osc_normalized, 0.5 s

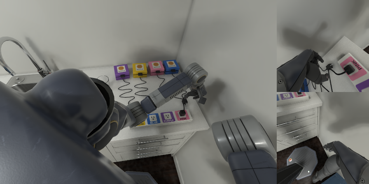R 213 -196 59, -45 29 -84, 89 10 -44, 96, tips 15 -12 123, 21 106 124, 4 106 125, -13 107 122, -28 104 102. L 579 169 113, -3 31 -95, -81 55 20, 28, tips 15 -17 124, 15 -76 126, 6 -44 74, -10 -40 66, -21 -39 60. Base. Head 48 51. Camera 85 57 677, 42 47 -78, 74 -67 0

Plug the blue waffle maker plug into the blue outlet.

[-0.002, 0.002, 0.001, 0.000, 0.000, 0.000, -1.00, 0.000, 0.000, 0.000, 0.000, 0.000, 0.000, 0.000, 0.000, 0.000, 0.000, 0.000, 0.000, 0.000, 0.000, 0.000, 0.188, 0.162, -0.163, -0.645, 0.198, 0.091, 0.43, 0.000, 0.000, 0.000, 0.000, 0.000, 0.000, 0.000, 0.000, 0.000, 0.000, 0.000, 0.000, 0.000, 0.000, 0.000, 0.000, 0.000, 0.000, 0.000, 0.000]
